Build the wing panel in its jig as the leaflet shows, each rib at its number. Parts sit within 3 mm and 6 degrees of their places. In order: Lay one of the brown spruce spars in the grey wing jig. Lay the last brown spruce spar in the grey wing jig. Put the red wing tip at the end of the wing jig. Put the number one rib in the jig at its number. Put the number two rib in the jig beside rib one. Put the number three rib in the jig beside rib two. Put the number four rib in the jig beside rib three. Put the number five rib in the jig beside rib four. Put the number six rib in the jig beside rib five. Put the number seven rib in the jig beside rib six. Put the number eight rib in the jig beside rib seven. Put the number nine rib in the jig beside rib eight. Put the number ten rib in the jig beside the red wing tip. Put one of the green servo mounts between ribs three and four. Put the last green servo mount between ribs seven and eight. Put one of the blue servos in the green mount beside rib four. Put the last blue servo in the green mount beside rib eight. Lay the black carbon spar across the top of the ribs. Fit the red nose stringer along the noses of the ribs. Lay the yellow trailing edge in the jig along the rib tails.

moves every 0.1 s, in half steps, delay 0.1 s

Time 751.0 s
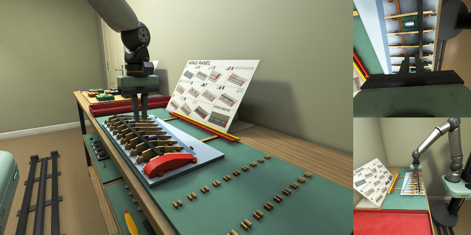C517 R478539380500600500417500444011e427430329

R598496563
R594500564
R596504563
R593508558
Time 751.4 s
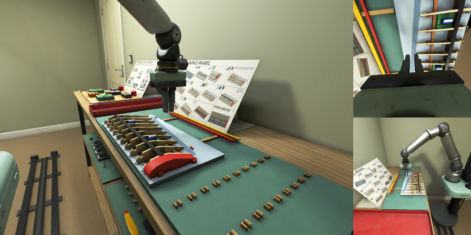C517 R499539394500600500417500444011e442442340

R583514555
R567524545
R551538534
R531540519
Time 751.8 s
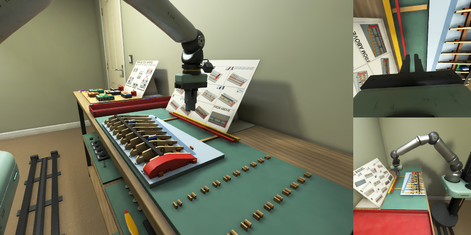C517 R516543405500600500417500444011e454456349

R513534508
R503524501
R500514500
hold
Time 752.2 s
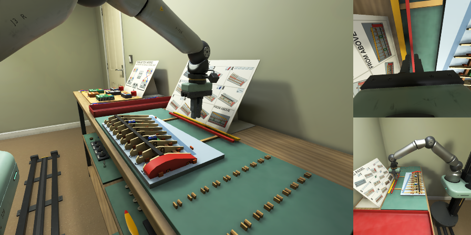C517 R519549407500600500417500444011e456460350

hold
hold
R500514500
R500526500
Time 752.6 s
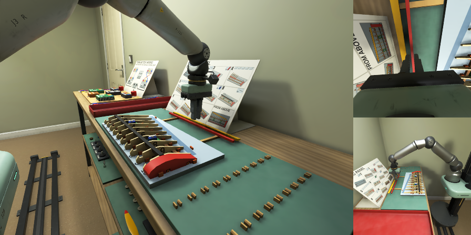C517 R519551407500600500417500444011e456460350

R500528500
R500522500
R500514500
R500506500
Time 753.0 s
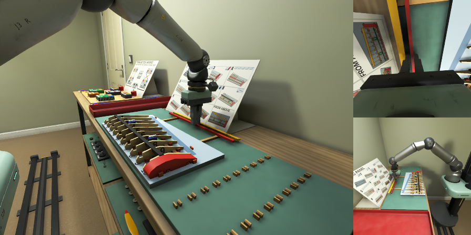C517 R519556407500600500417500444011e457462351

R500502500
R500502500500500500489
hold
hold
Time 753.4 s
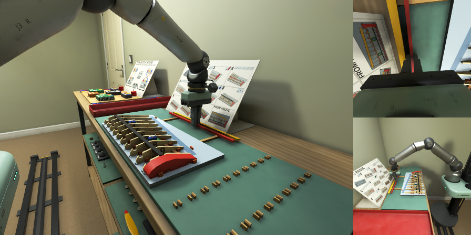C517 R519556407500600500417500444007e457462351

hold
R500496500
R500480500
R499460498
R492434494e487470481
